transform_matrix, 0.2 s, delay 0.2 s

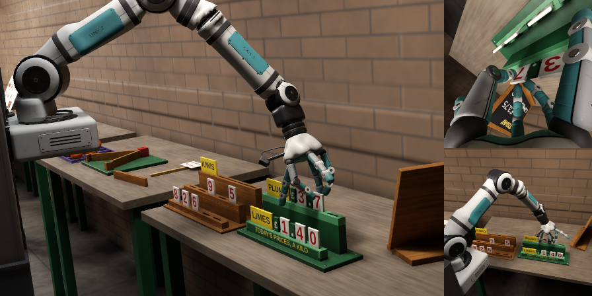R 652 -290 147, 11 -42 -90, 98 20 2, 20, tips 0 -18 147, 108 -35 133, 11 15 147, -11 14 146, -110 -36 131. Base. Camera -36 -1619 585, 32 93 -20, 94 -34 -9
matrix: -0.175 0.979 0.107 0.652 0.883 0.204 -0.424 -0.290 -0.436 0.021 -0.899 0.147; gripper: 0.020; thumb: 0.000 -0.018 0.147; index: 0.108 -0.035 0.133; middle: 0.011 0.015 0.147; ring: -0.011 0.014 0.146; little: -0.110 -0.036 0.131
base: 0.000 0.000 0.000

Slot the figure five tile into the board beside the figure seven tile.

matrix: -0.173 0.979 0.110 0.634 0.878 0.203 -0.434 -0.257 -0.447 0.021 -0.894 0.184; index: 0.112 -0.036 0.130; middle: 0.011 0.014 0.147; little: -0.112 -0.037 0.130
